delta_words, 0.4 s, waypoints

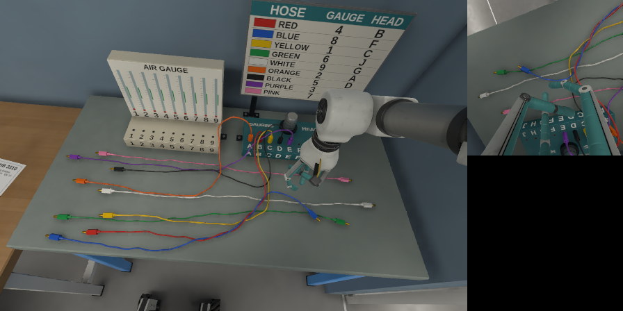R 230 596 281, 5 100 -6, -64 7 77, 44, tips 0 53 154, 14 8 200, -13 8 200. Base. Camera 692, 5 84 54, 100 -6 0

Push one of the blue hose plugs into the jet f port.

R right 12 down 42 near 27 tipnear 8 ccw 1 tipright 7 open 1t500500500i500500500m500500500 B500501500
